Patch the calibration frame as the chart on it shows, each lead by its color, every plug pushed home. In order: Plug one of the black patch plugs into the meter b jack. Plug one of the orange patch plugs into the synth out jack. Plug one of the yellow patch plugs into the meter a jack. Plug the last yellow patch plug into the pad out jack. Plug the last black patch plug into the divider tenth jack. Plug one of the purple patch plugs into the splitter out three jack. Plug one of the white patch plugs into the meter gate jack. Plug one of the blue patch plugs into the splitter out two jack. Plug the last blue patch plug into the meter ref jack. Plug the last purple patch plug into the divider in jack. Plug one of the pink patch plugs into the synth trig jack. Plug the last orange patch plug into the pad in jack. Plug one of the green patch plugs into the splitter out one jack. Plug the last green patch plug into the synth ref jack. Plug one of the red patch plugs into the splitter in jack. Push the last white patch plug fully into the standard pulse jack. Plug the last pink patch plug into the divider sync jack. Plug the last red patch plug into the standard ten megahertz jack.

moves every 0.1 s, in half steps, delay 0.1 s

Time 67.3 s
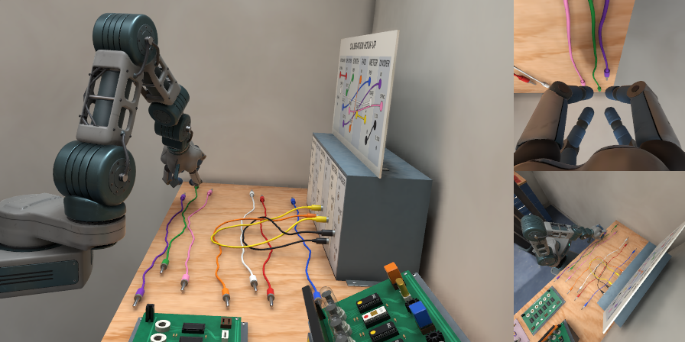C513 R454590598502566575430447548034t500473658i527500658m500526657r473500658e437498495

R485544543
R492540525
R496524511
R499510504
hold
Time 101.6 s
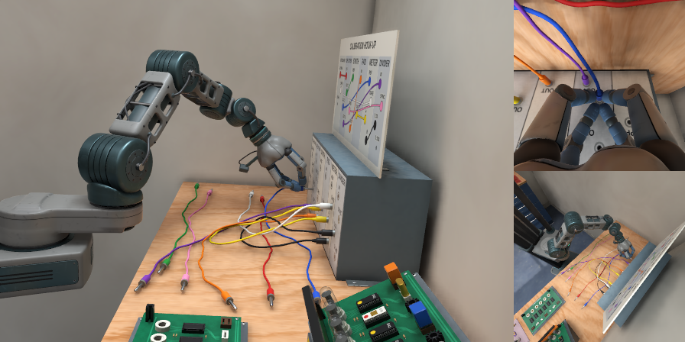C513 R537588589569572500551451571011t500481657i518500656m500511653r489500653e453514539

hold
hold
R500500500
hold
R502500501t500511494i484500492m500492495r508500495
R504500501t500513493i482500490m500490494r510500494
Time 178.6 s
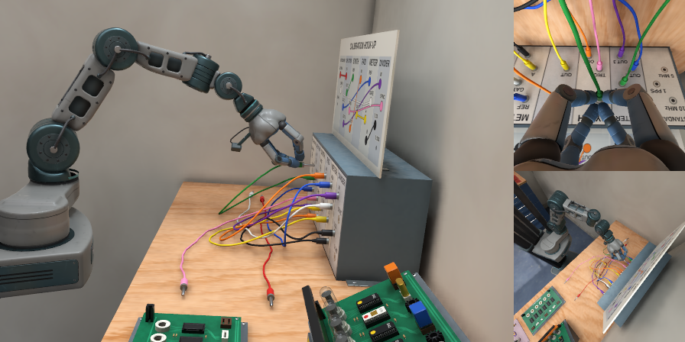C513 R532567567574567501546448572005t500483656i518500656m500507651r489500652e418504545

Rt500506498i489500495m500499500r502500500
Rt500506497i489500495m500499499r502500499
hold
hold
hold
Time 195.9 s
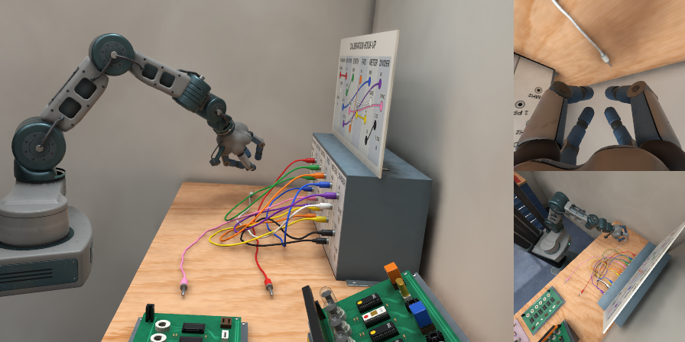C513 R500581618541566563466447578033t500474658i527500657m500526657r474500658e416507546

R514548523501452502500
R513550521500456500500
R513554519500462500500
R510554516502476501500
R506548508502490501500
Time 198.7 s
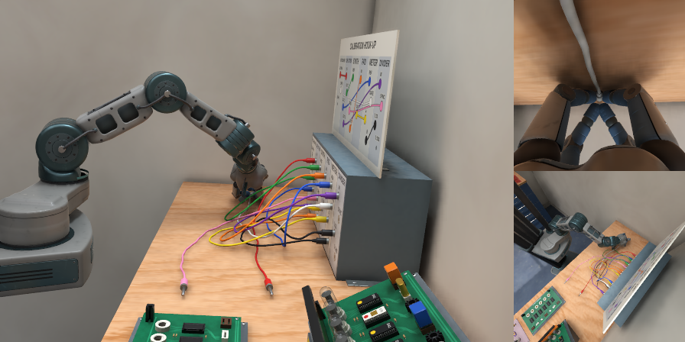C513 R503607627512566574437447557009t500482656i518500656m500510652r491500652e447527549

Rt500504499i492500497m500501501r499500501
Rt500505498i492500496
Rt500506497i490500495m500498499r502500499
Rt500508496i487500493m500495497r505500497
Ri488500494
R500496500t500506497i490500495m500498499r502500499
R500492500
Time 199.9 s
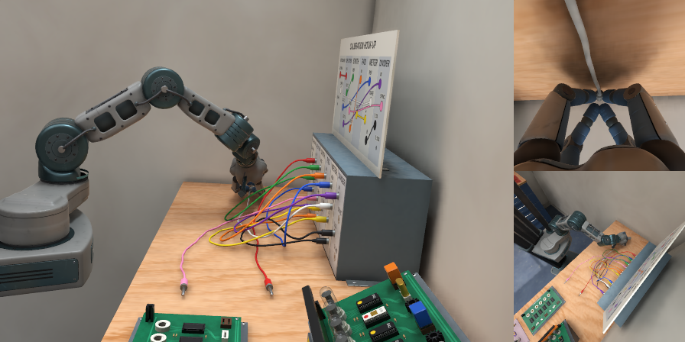C513 R502601627512566574437447557011t500481656i519500656m500511653r489500653e444523548

R456428480498520499500
R472430477498534499500t500508496i487500493m500495497r505500497
R489438474498544501500t500510495i484500491m500492495r508500495e403452489
R508450475499550502500t500512494i481500490m500490494r510500494e414468495
R516458476499550502500t500513493i479500488m500488493r512500492
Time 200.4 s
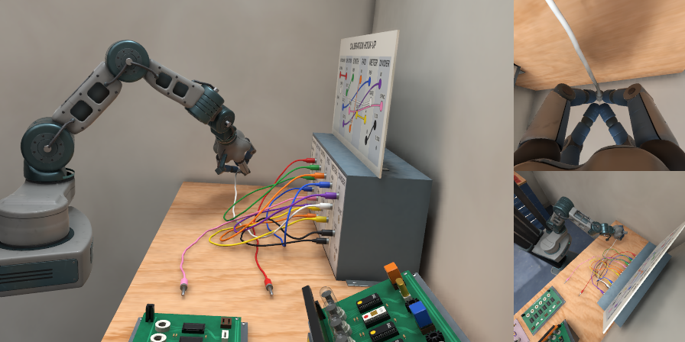C513 R493585622527566570451447569010t500481656i518500656m500511652r490500652e423509545

R522462477498550499500t500515492i476500486m500486491r514500491
R528470477498552499500t500516492i475500485m500485490r515500490
R532474478498552499500
R534476479498550499500
R540478479500550500500
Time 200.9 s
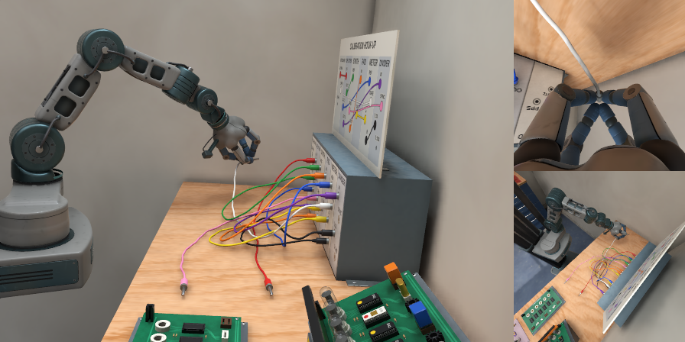C513 R500576615554567551487447584008t500482655i518500655m500509651r491500652e408504547

R544482480500552500500
R548486479498552499500
R553488478499552498500
R561494477501550498500
R568502475500548500500
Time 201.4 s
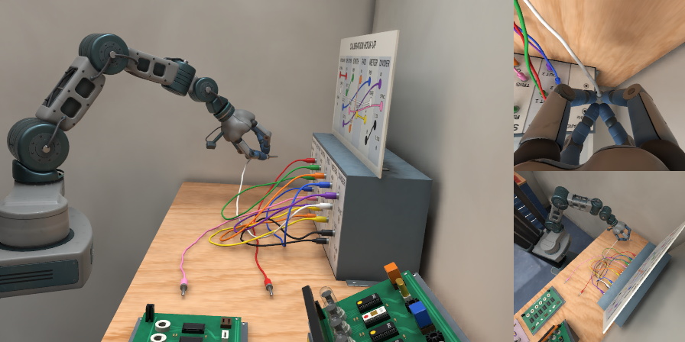C513 R512571609571567522524448582008t500482656i518500655m500509651r491500651e409507555

R574514477500536500500t500513494i479500488m500488493r512500493
R573524480500524500500t500514492i477500486m500487491r514500491
R560528487t500513493i479500488m500488493r512500493e550540520
R544528495499504498500t500507496i487500493m500496498r504500498
R521518498t500506497i489500494m500498499r502500499
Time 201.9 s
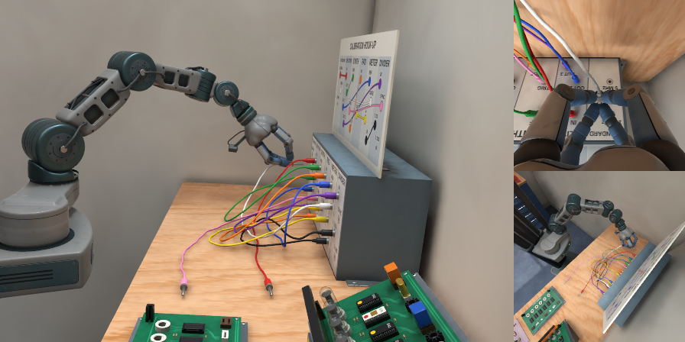C513 R530575603574568501547448571008t500482656i518500656m500509651r491500652e424517565

Rt500505498i491500496m500499500r501500500
hold
Rr502500499
hold
R504500499501500502500
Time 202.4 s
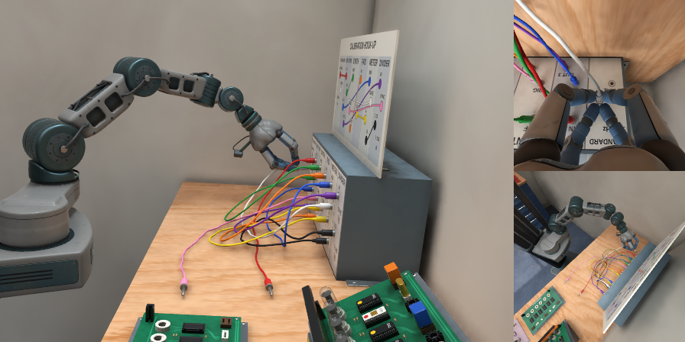C513 R532578603574567501546448572011t500481656i519500656m500511653r489500653e426520566

R510500501501498504500
R516502501501498504500
R516502501
R516500501499500502500
R516500501
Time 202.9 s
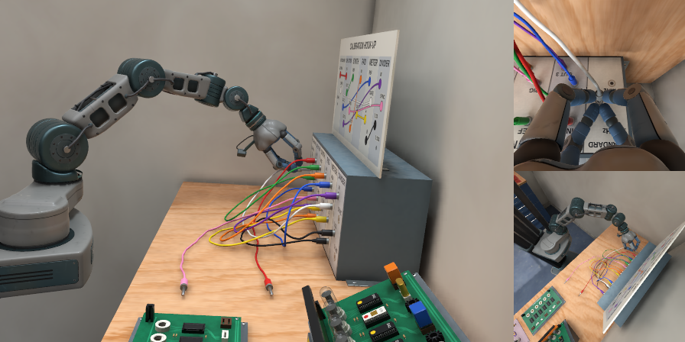C513 R535578603573569502547448572011t500481656i519500656m500511653r489500653e429520566

R513500500
R506500500
hold
R500500500
hold
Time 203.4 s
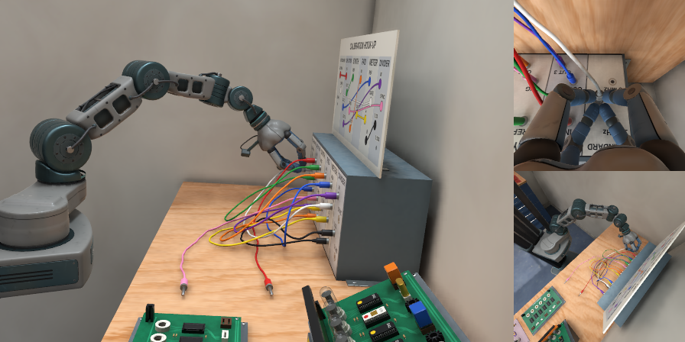C513 R538578603572569501547449572011t500481656i519500656m500511653r489500653e432522566

Rt500508496i487499493m500495497r505500497
R504500501t500511495i482499490m500490494r510500494
R506500500i482499490
R511500499501500498500t500512494i482500490m500490494r510500494
R515500498500500494500t500515492i477500487m500486491r514500491
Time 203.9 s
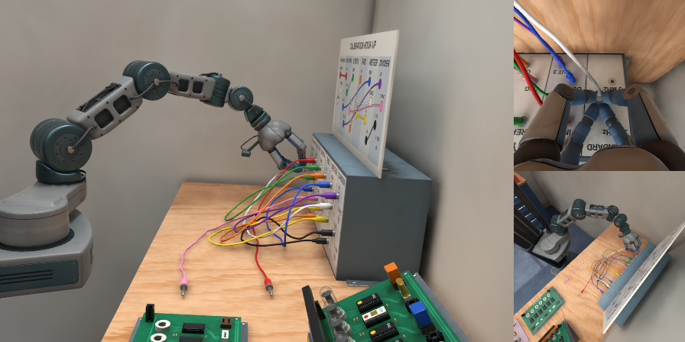C513 R538578603572569501547449572009t500481656i518500655m500510652r490500652e432522566

R521500500501500490500t500518490i473500483m500482488r518500488
R523500499500500485500t500521489i469500480m500479485r522500485
R525500499500500485500t500523486i466500476m500475481r525500481
R527498500501500484500t500526484i463500472m500472478r528500477
R534498500502500486500t500527483i462500470m500471476r529500476
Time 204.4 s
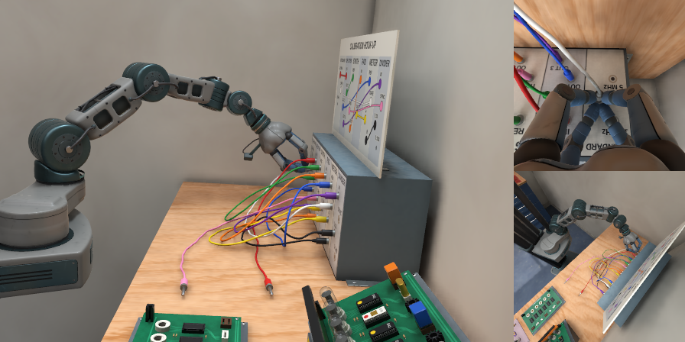C513 R540578604577564502543446572007t500482655i517500655m500509652r492500652e432523567

R537498497502502488500
R534500498i464500472
R526502498502500494500
hold
R513502498
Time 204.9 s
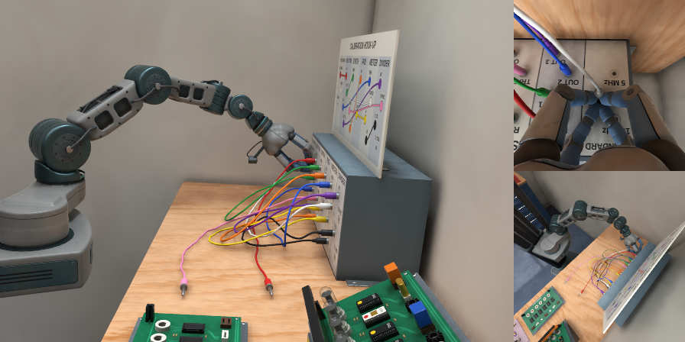C513 R544578604581559502540443572006t500483655i514500654m500508651r492500651e433524567

hold
hold
R509502499
R505502497t500520488i472500480m500479484r521500484
Rt500506497i491500495m500498498r502500498
R503502497t500494502i508500502m500514505r486500505
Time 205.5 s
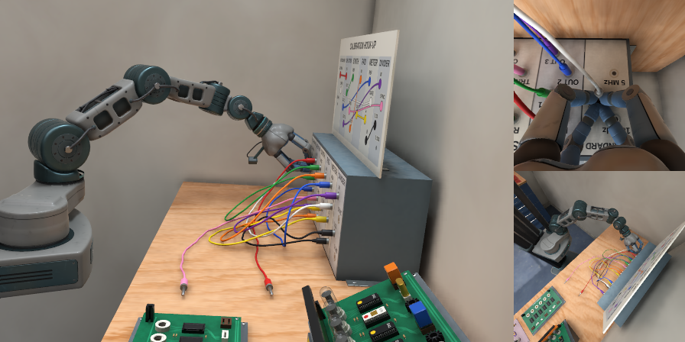C513 R544578604582558502539442572006t500483655i514500654m500508651r492500651e432524567

R496504499501502504500t500492503i511500503m500516506r484500506
R488508498500502508500t500491503i512500504
R484510499500500508500t500493503i510500504m500514506r486500506
R482508499501500509500t500496501i503500501m500511504r488500504
R480506498501500511500t500500499i499500500m500508503r491500503
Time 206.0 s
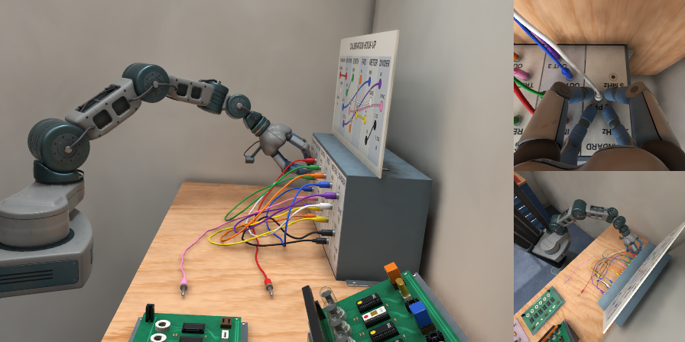C513 R541579604579561502541444572029t500474658i526500658m500522656r478500656e431523567

R479504500499500510500t500502499i498500499m500501500r499500500
R485504500500500506500m500497499r503500499
hold
Rt500501500
hold
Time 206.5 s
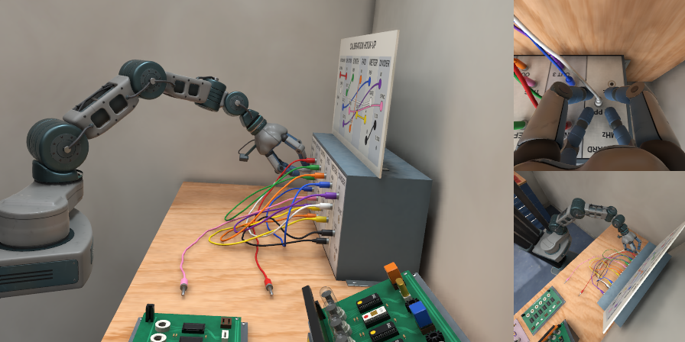C513 R537580604575566502545446571032t500475658i525500657m500526658r474500658e430521566

hold
Rt500505500i490500500m500489500r511500500
hold
R501500498t500505500i495500500m500495500r505500500
Rt500505500i496500500m500497500r504500500
Rt500503500i499500500m500499500r501500500
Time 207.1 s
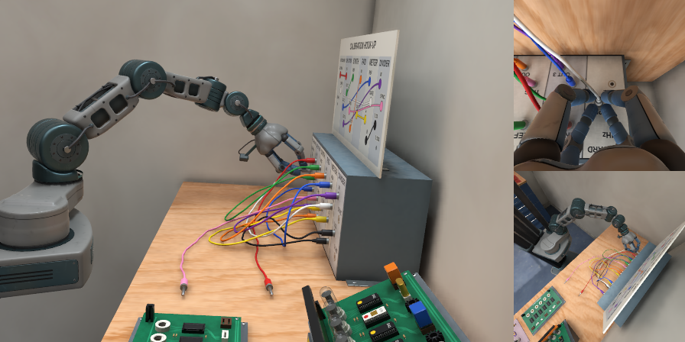C513 R537580603575566502545446571017t500481658i517500658m500517658r483500658e430521566

Rt500505497i491500496m500491496r509500496
Rt500501499i499500499m500499499r502500499
Rt500504498i494500497m500495497r506500497
Rt500507497i489500494m500491495r510500495
Rt500511495i484500491m500486492r515500492
Rm500488494
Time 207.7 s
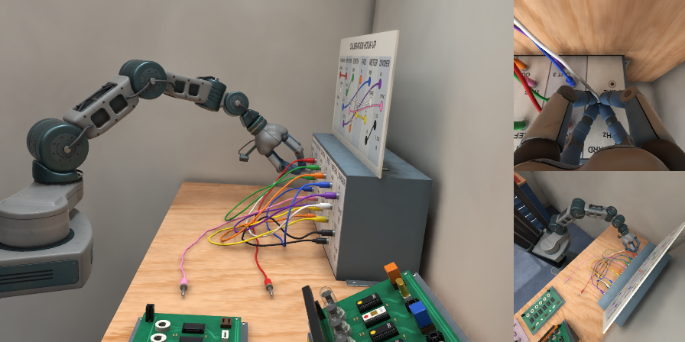C513 R537580603575566502545446571007t500485656i514500656m500511655r488500656e430521566

Rt500508496i487500493m500492496r510500494
Rt500506497i489500494m500494497r508500495
Ri490500495m500495498r508500496
Ri489500494m500494497r509500495
Rt500507497i488500494m500493497r510500495
R506498500
R519498500
R527498500
R534498500t500508496i487500493m500492496r511500494
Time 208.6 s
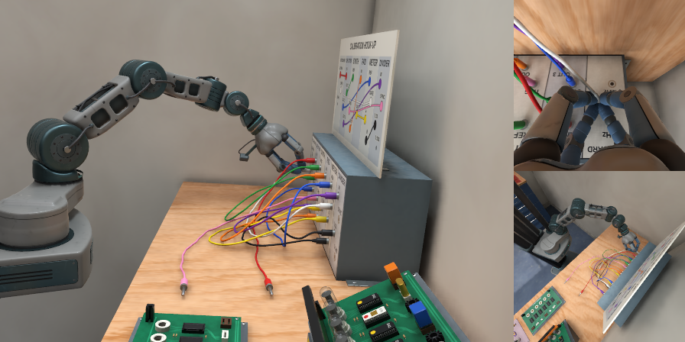C513 R537580604575566502545447572004t500485656i514500656m500509654r489500655e430522566

R534500500i486500493m500491495
R526500498t500510495i486500492r512500493
hold
Rt500511495i485500492m500490494r513500493
Rt500512494i484500491m500489493r514500492
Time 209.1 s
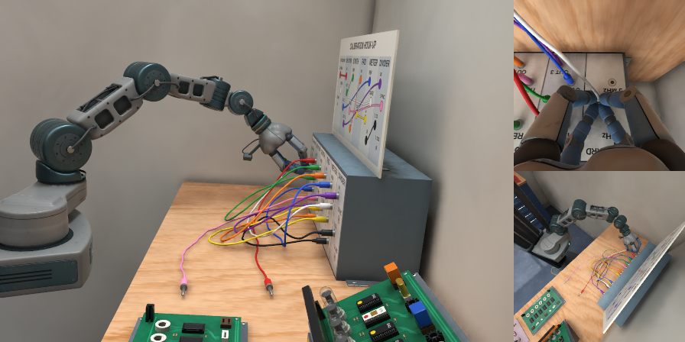C513 R540580604574567502545447572005t500484657i513500656m500509654r489500655e433523566

hold
R513500498t500507496i490500494m500495496r507500495
R507500498t500497499i503500499m500508501r494500500
R503500497t500491501i512500502m500517504r486500502
R499498498t500490501i513500502m500516504r486500502
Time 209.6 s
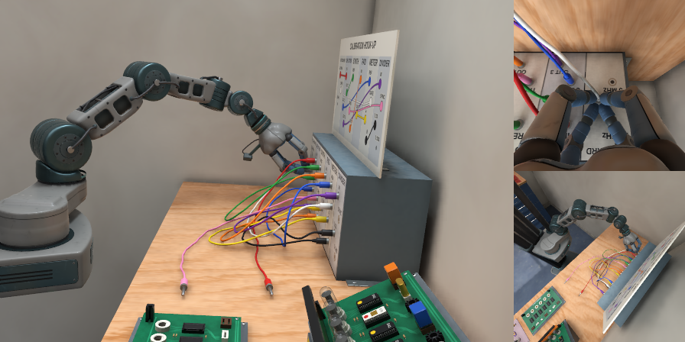C513 R540579604575566502545447572011t500482656i515500655m500512654r486500655e432522566

R490486497i512500502
R480468498i506500501r495500501
R471450493t500500501i501500500e469480491
R463442485t500501500
R452432466500504500500
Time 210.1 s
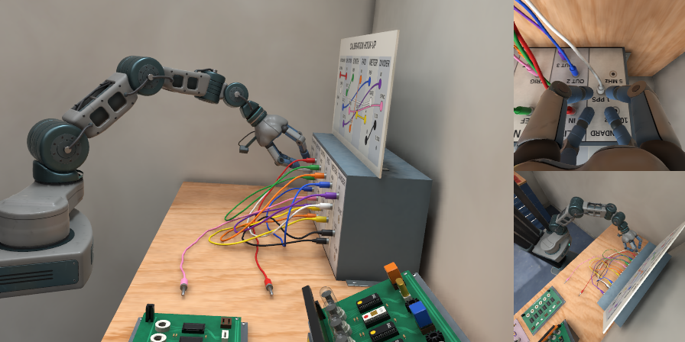C513 R535572602575566502545446571033t500473658i527500658m500526658r474500657e428519565

R443428447500508500500
R436436428499516502500
R435448417499524502500
R434464407498532501500
R436474401498536499500
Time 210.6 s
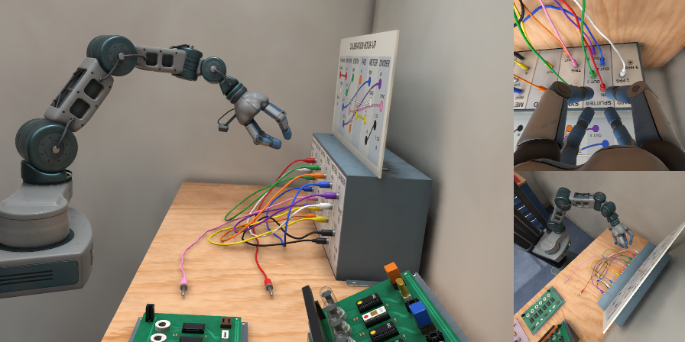C513 R520556585575566493554446565032t500474657i527500658m500526658r474500658e413507556

R439484398500540500500
R442494396499542502500
R445502393499544502500
R445508391498546501500e482500490
R448514390498546501500e488506492
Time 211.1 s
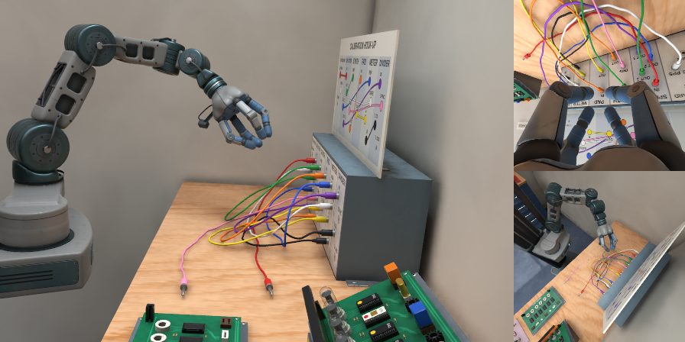C513 R504553558568566467573446542032t500474657i527500658m500526658r474500658e402502550

R449518392499546502500e495502490
R454522392499546502500
R456528392499546502500
R456532392498546499500
R458534393498544499500
